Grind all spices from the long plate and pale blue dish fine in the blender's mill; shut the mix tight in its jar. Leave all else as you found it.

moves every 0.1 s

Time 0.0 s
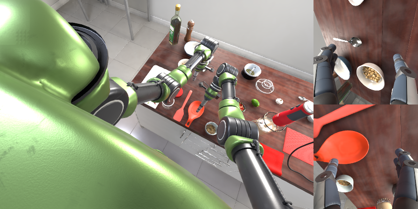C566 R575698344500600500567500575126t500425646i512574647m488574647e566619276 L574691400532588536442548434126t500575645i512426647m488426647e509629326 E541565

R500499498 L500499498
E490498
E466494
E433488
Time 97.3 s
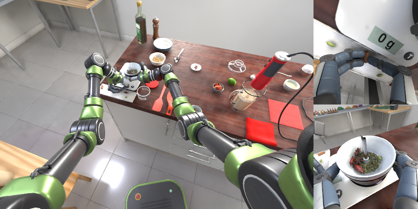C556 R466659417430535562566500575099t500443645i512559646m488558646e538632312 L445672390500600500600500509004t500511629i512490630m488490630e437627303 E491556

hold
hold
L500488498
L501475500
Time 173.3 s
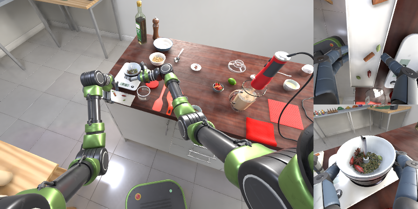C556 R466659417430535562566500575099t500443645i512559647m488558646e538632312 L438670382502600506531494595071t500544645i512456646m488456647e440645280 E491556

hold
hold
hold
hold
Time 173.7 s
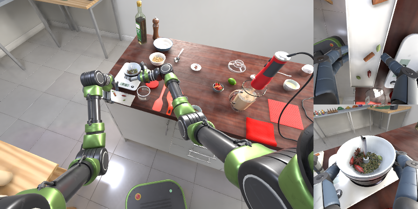C556 R466659417430535562566500575099t500443645i512559647m488558646e538632312 L438670382502600506531494595071t500544645i512456646m488456647e440645280 E491556

hold
hold
hold
hold
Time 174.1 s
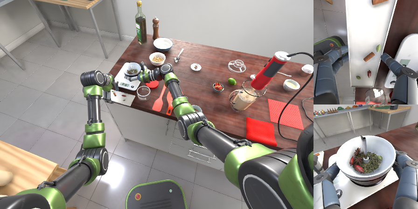C556 R466659417430535562566500575099t500443645i512559647m488558646e538632312 L438670382502600506531494595071t500544645i512456646m488456647e440645280 E491556

hold
hold
hold
hold
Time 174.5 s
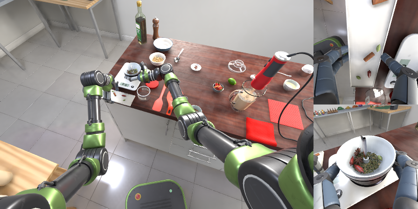C556 R466659417430535562566500575099t500443645i512559647m488558646e538632312 L438670382502600506531494595071t500544645i512456646m488456647e440645280 E491556

hold
hold
hold
hold
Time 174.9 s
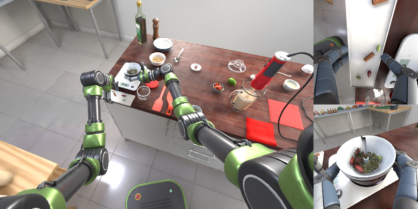C556 R466659417430535562566500575099t500443645i512559647m488558646e538632312 L438670382502600506531494595071t500544645i512456646m488456647e440645280 E491556

hold
hold
hold
hold
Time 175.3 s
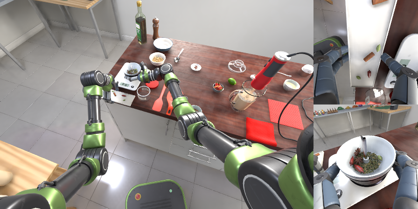C556 R466659417430535562566500575099t500443645i512559647m488558646e538632312 L438670382502600506531494595071t500544645i512456646m488456647e440645280 E491556

hold
hold
hold
hold
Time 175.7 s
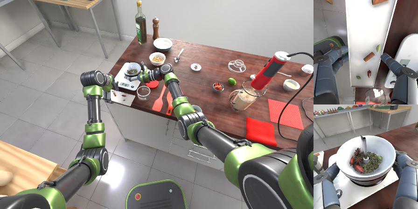C556 R466659417430535562566500575099t500443645i512559647m488558646e538632312 L438670382502600506531494595071t500544645i512456646m488456647e440645280 E491556

hold
hold
hold
L500499499
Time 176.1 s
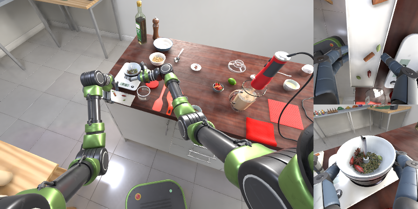C556 R466659417430535562566500575099t500443645i512559647m488558646e538632312 L438670382502600506531494595071t500544645i512456646m488456647e440645280 E491556

L500498499
L500497499
L500495499
L501493499
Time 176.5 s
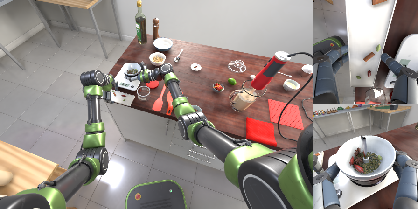C556 R466659417430535562566500575099t500443645i512559647m488558646e538632312 L438670381502600506531494595071t500543645i512456646m488456647e440645280 E491556

L501492499
L501492499
L501493499
L500496499t500481497i500517498m500516498
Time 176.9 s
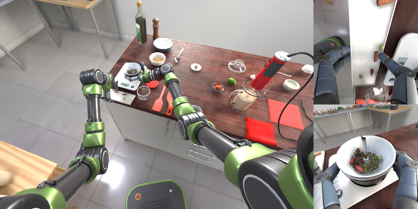C556 R466659417430535562566499575099t500443645i512559647m488558646e538632312 L438668382502600506531494595061t500538645i512460646m488460646e440645281 E491556

hold
Li500516498m500516498
hold
hold
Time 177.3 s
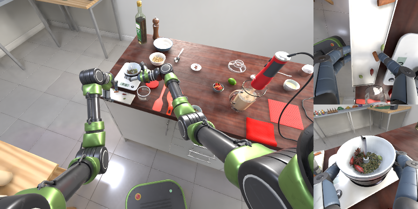C556 R466659417430535562566499575099t500443645i512559647m488558646e538632312 L438668381502600506531494595061t500538645i512460646m488460646e440644281 E491556

hold
hold
hold
hold
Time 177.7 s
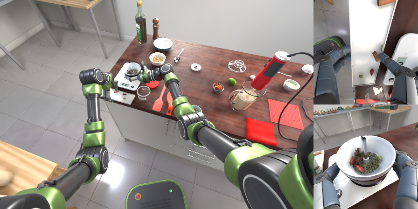C556 R466659417430535562566500575099t500443645i512559647m488558646e538632312 L438668381502600506531494595061t500538645i512460646m488460646e440644281 E491556

hold
hold
hold
hold
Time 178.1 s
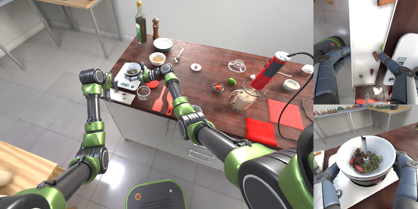C556 R466659417430535562566500575099t500443645i512559647m488558646e538632312 L438668381502600506531494595061t500538645i512460646m488460646e440644281 E491556

hold
hold
hold
hold
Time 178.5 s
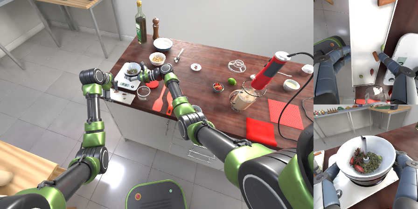C556 R466659417430535562566500575099t500443645i512559647m488558646e538632312 L438668381502600506531494595061t500538645i512460646m488460646e440644281 E491556

hold
hold
hold
hold
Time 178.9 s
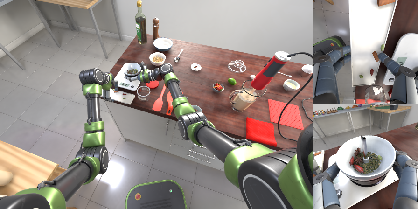C556 R466659417430535562566500575099t500443645i512559647m488558646e538632312 L438668381502600506531494595061t500538645i512460646m488460646e440644281 E491556

hold
hold
hold
hold
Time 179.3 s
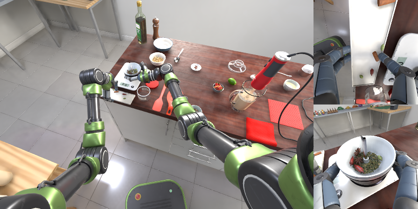C556 R466659417430535562566500575099t500443645i512559647m488558646e538632312 L438668381502600506531494595061t500538645i512460646m488460646e440644281 E491556

hold
hold
hold
hold
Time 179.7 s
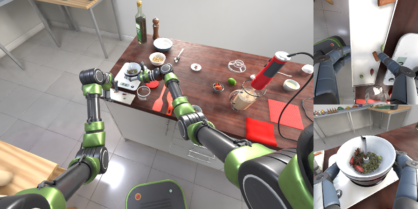C556 R466659417430535562566500575099t500443645i512559647m488558646e538632312 L438668381502600506531494595061t500538645i512460646m488460646e440644281 E491556

hold
hold
hold
hold
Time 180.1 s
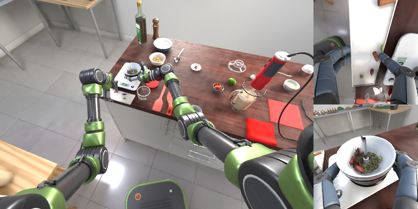C556 R466659417430535562566500575099t500443645i512559647m488558646e538632312 L438668381502600506531494595061t500538645i512460646m488460646e440644281 E491556

hold
hold
hold
hold
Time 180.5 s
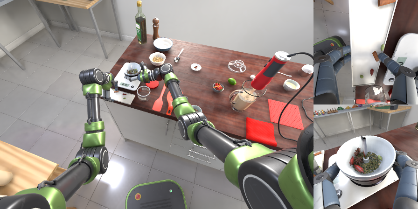C556 R466659417430535562566500575099t500443645i512559647m488558646e538632312 L438668381502600506531494595061t500538645i512460646m488460646e440644281 E491556

hold
hold
hold
hold
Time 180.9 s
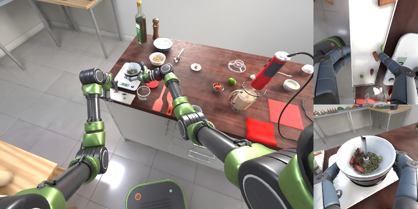C556 R466659417430535562566500575099t500443645i512559647m488558646e538632312 L438668381502600506531494595061t500538645i512460646m488460646e440644281 E491556

hold
hold
hold
hold
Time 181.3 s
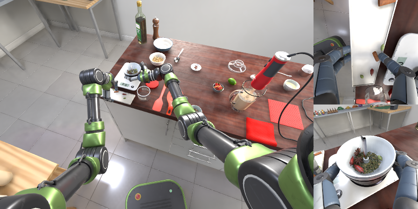C556 R466659417430535562566500575099t500443645i512559647m488558646e538632312 L438668381502600506531494595061t500538645i512460646m488460646e440644281 E491556

hold
L501498498501500499500
L501497498502500499500
L500496498504500499500
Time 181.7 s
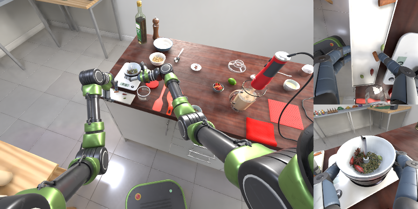C556 R466659417430535562566500575099t500443645i512559647m488558646e538632312 L438668381502600506531493595061t500538645i512460646m488460646e440645281 E491556

L500495498505500499500
L500494498506500498500
L500493497506500498500
L500492498505500498500
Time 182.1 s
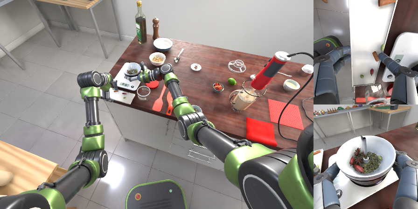C556 R466659417430535562566500575099t500443645i512559647m488558646e538632312 L438667381504599512531487594061t500538645i512460646m488460646e440646278 E491556

L500491498504500499500
L500490498
L501492498
L501494499501500500500
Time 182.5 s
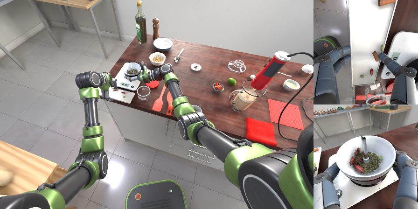C556 R466659417430535562566500575099t500443645i512559647m488558646e538632312 L438664381505599515531484594061t500538645i512460646m488460646e440647277 E491556

L501496499
hold
hold
hold
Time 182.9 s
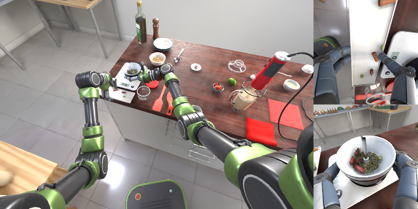C556 R466659417430535562566500575099t500443645i512559647m488558646e538632312 L438664381505599516531483594061t500538645i512460646m488460646e440647277 E491556

hold
hold
hold
hold
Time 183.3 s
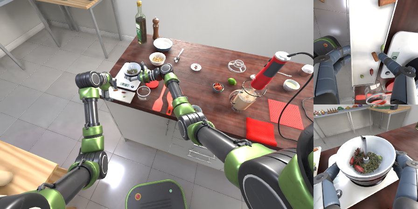C556 R466659417430535562566500575099t500443645i512559647m488558646e538632312 L438664381505599516531483594061t500538645i512460646m488460646e440647277 E491556

hold
L499494499
L498490500500501500500
L498485500
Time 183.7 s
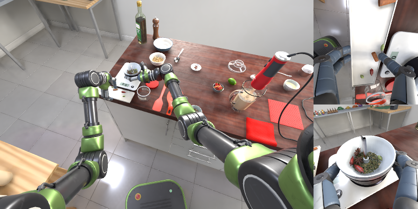C556 R466659417430535562566500575099t500443645i512559647m488558646e538632312 L438662381505599516531484594061t500538645i512460646m488460646e440646277 E491556

L497483501500502500500
L497480501
L496478501500502500500
L495475502501502500500
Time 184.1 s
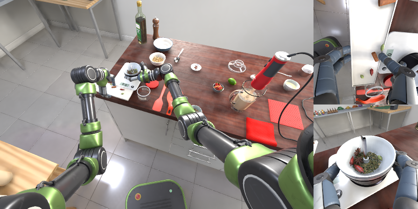C556 R466659417430535562566500575099t500443645i512559647m488558646e538632312 L437657382505599515533484593061t500538645i512460646m488460646e439645280 E491556

L495473503501503500500
R501498497 L495473505500503500500
R501498495500499500500 L495474508500504500500
R501498493500498500500 L495477512500505500500
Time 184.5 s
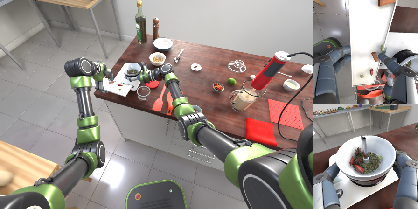C556 R466659417430535562566499575099t500443645i512559647m488558646e539633311 L435650384506599516536483592061t500538645i512460646m488460646e437642285 E491556

R501499492500497500500 L495479517500506500500
R501499490 L496483522500507500500
R501499489500497500500 L496486528500509500500
R501498488500497500500 L496491535501510500500
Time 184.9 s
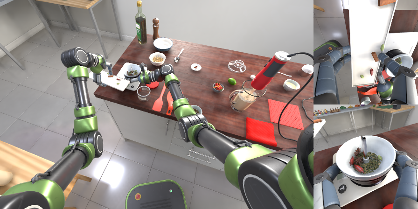C556 R466659414428535559563500577099t500443645i512559647m488558646e539634310 L433644392507599515544484588061t500538645i512460646m488460646e435636293 E491556

R501498488500496500500 L496494540501511500500
R502498487500496500500 L497497542501511500500
R502498487501496500500 L497498542500512500500
R502498487501496500500 L497498541500511500500
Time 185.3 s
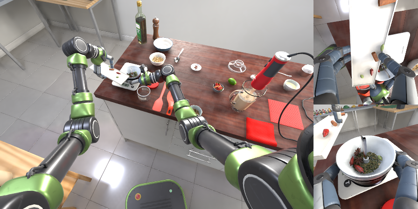C556 R466659410425535556560499580099t500443645i512559647m488558646e540635308 L432644406509599513555484582061t500538645i512460646m488460646e432626303 E491556

R501498487500496501500 L498498539501511500500
R501498487500496501500 L500498536501509500500
R501499487500496500500 L503499532501507500500
R501499487500496500500 L506499526501505500500
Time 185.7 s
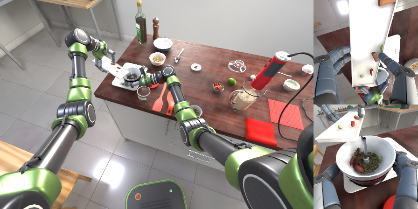C556 R466659406423535553556499583099t500443645i512559647m488558646e540637306 L432644418511599512563484576061t500538645i512460646m488460646e430613313 E491556

R501498488500496500500 L509500519
R501498489 L510500514501502500500
R501498490500497500500 L510500510
R501498491500497500500 L509499508
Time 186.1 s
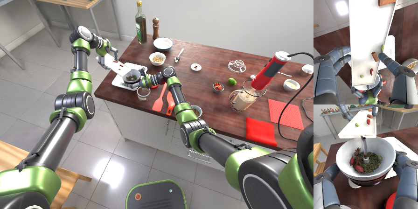C556 R466659403421535550553500584099t500443645i512559647m488558646e541638305 L435645423511599512565483574061t500538645i512460646m488460646e431606318 E491556

R501498492 L508499505
L506499503
hold
hold
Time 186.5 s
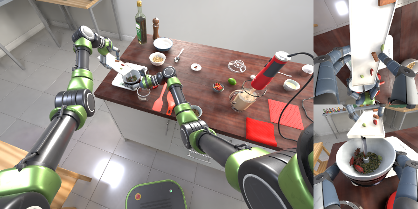C556 R466658401420535549552500585099t500443645i512559647m488558646e541638305 L437645425511599513565483574061t500538645i512460646m488460646e432603319 E491556

hold
hold
hold
hold
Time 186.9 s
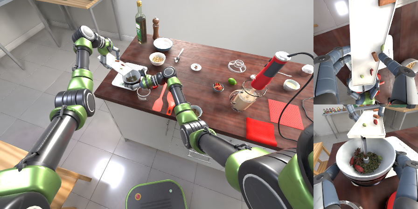C556 R466658401420535549552500585099t500443645i512559647m488558646e541638305 L437645425511599513565483574061t500538645i512460646m488460646e432603319 E491556

R501498498i500478500m500473501 L501497497
hold
hold
hold
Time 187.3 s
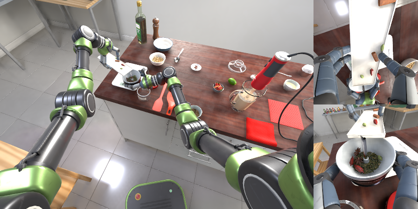C556 R466658401420535549552500585099t500443645i512559646m488558647e541638304 L437645425511599513565483574061t500538645i512460646m488460646e432604319 E491556

hold
hold
hold
L501497497
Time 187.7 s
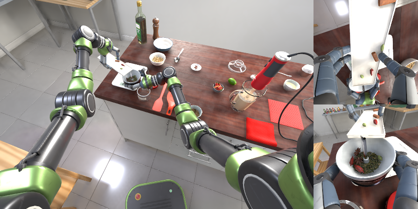C556 R466658401420535549552500585099t500443645i512559646m488558647e541638304 L437645425511599513565483574061t500538645i512460646m488460646e432604319 E491556

L501496497501501501500
L501495497502501502500
L502494498503502503500
L502494499503502504500
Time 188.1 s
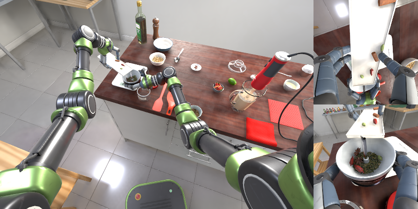C556 R466658401420535549552500585099t500443645i512559646m488558647e541638304 L437644424509599515566483573061t500538645i512460646m488460646e433605318 E491556

L503494499503502504500
L503493499504502504500
L503493499504502504500
L503493499504502504500
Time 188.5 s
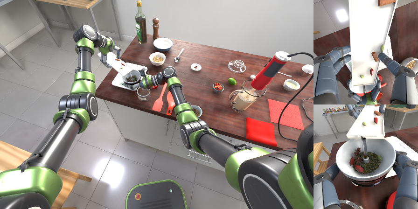C556 R466658401420535549552500585099t500443645i512559646m488558647e541638304 L438642425505598518569483571061t500538645i512460646m488460646e434607317 E491556

L503493499504502504500
L504493499504502504500
L504492500504503504500
L504492499505503504500
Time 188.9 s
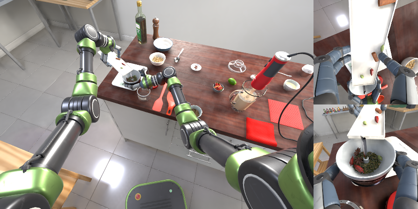C556 R466658401420535549552500585099t500443645i512559646m488558647e541638304 L439641425501597523571483568061t500538645i512460646m488460646e435609316 E491556

L504492499505503505500
L504493498504502505500
L504492499504502504500
L504492499504502504500
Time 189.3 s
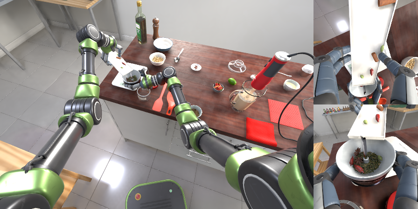C556 R466658401420535549552500585099t500443645i512559646m488558647e541638304 L440639426497596527574484565061t500538645i512460646m488460646e437611315 E491556

L504492499505502504500
L504493498505502504500
L504493498504502504500
L504493498504503504500
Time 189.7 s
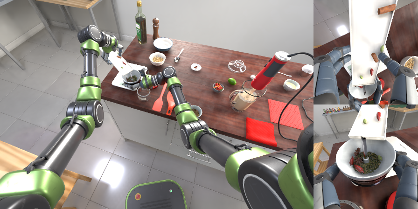C556 R466658401420535549552500585099t500443645i512559646m488558647e541638304 L441637426493594532576484563061t500538645i512460646m488460646e438613314 E491556

L504492498504503504500
L504492498505503504500
L504492498505502504500
L505493498505502504500
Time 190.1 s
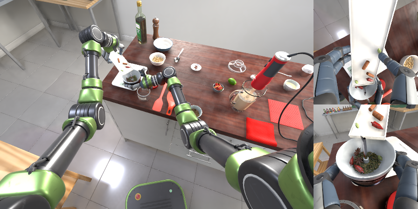C556 R466658401420535549552500585099t500443645i512559646m488558647e541638304 L442635426490592537579484560061t500538645i512460646m488460646e439615313 E491556

L504493498504502504500
L504493498504502504500
L504493498505502504500
L505493497505503503500
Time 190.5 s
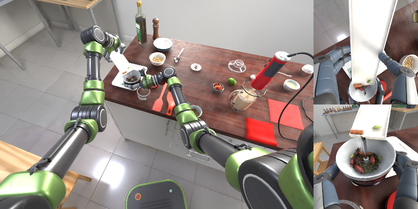C556 R466658401420535549552500585099t500443645i512559646m488558647e541638304 L443634426487590541580485558061t500538645i512460646m488460646e440617312 E491556

L505493497505503503500
L505493497505503504500
L505493497505502504500
L505493497505502504500
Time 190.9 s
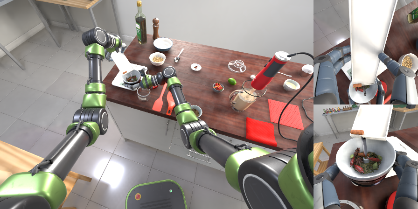C556 R466658401420535549552500585099t500443645i512559646m488558647e541638305 L444632426485587547583485554061t500538645i512460646m488460646e442619310 E491556

L504493497504502503500
L504494497504502503500
L504493497505502504500
L504494496505503504500
